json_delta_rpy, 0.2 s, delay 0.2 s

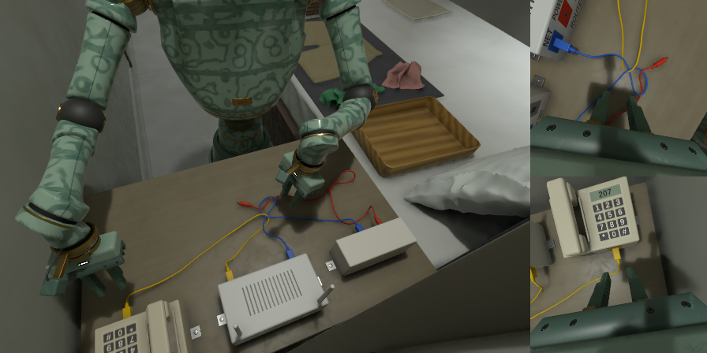R 611 -330 116, 33 6 -94, 17 -98 0, 30. L 449 84 85, 10 -23 -97, -93 -36 0, 30. Base. Camera 799 -56 702, -57 12 -82, 17 98 2

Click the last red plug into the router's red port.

{"left": {"position": {"x": -13.3, "y": -36.2, "z": -0.8}, "rotation": {"roll": 0.2, "pitch": 0.0, "yaw": -12.0}}}
